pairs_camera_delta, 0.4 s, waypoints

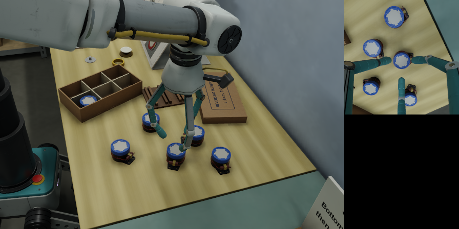R 12 49 783, -6 75 66, -68 45 -58, 49, tips 0 -31 200, 26 15 199, -27 15 199. Base. Camera 624, 6 -75 -66

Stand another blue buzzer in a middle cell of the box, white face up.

position x=-2 y=+27 z=+24 rotation rx=+0.1 ry=-0.4 rz=-0.3 grip=+5 thumb thumb_x=+0 thumb_y=-2 thumb_z=+0 index index_x=+2 index_y=+2 index_z=+0 middle middle_x=-2 middle_y=+2 middle_z=+0
